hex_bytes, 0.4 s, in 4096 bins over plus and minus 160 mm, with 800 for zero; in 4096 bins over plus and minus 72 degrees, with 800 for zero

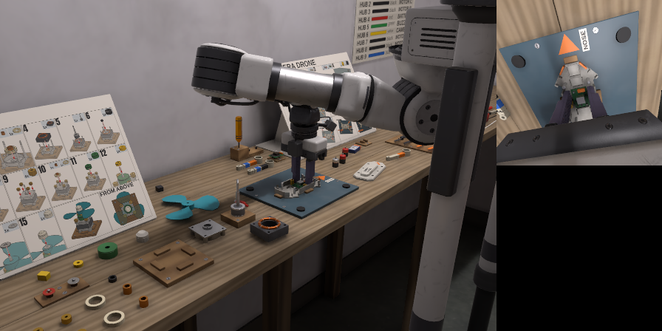R 138 479 1128, 0 100 0, 71 0 -70, 31. Base. Camera 504, 0 36 93, 100 0 0

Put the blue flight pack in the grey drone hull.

8387F76C7800800800B8B800800800
